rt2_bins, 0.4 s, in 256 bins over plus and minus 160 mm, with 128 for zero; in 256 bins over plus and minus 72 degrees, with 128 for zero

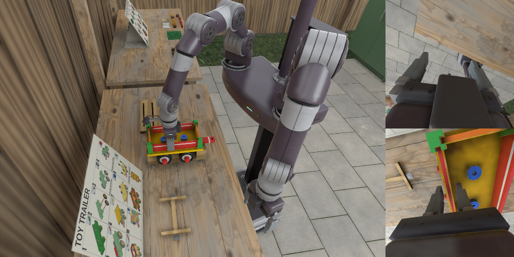R 445 -25 908, -1 0 -100, -25 -97 1, 30. L 319 412 981, 0 0 -100, 1 -100 0, 94. Base. Camera 673 668 1693, -31 -65 -69, -91 41 3

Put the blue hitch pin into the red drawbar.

0 128 128 133 128 128 128 174 128 128 128 128 128 128 0 128 128 128
